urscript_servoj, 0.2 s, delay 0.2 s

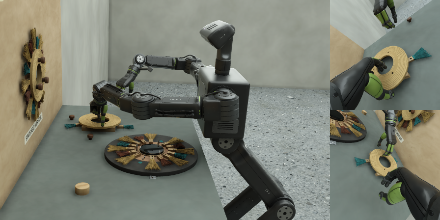R joints 70 87 -66 95 114 -65 -43, 431 -433 941, 0 1 -100, 70 71 1, 20, tips 14 29 124, 23 64 125, 6 64 125, -10 40 66, -21 39 59. L joints 83 -11 -84 45 98 -54 -29, 538 -209 898, 1 -6 -100, -20 98 -6, 68, tips 14 -5 124, 24 -88 125, 6 -88 125, -10 -41 66, -21 -39 59. Torso joints 365. Base. Camera 382 1677 1580, -7 -95 -31, -100 6 6
servoj([1.2195, 1.5247, -1.1563, 1.6605, 1.9863, -1.1315, -0.7423]) # right
rq_move(201) # right
set_thumb([0.014, 0.029, 0.124]) # right
set_index([0.023, 0.064, 0.125]) # right
set_middle([0.006, 0.064, 0.125]) # right
set_ring([-0.010, 0.040, 0.066]) # right
set_little([-0.021, 0.039, 0.059]) # right
servoj([1.4535, -0.1868, -1.4623, 0.7905, 1.7160, -0.9402, -0.5079]) # left
rq_move(74) # left
set_thumb([0.014, -0.005, 0.124]) # left
set_index([0.024, -0.088, 0.125]) # left
set_middle([0.006, -0.088, 0.125]) # left
set_ring([-0.010, -0.041, 0.066]) # left
set_little([-0.021, -0.039, 0.059]) # left
set_torso([0.365])
set_base([0.000, 0.000, 0.0000])

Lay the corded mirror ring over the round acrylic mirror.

rq_move(202) # right
set_thumb([0.015, 0.030, 0.124]) # right
set_index([0.023, 0.065, 0.125]) # right
set_ring([-0.010, 0.040, 0.065]) # right
servoj([1.4293, -0.2008, -1.4531, 0.7544, 1.7201, -0.9345, -0.5410]) # left
set_thumb([0.015, -0.005, 0.124]) # left
set_index([0.024, -0.089, 0.125]) # left
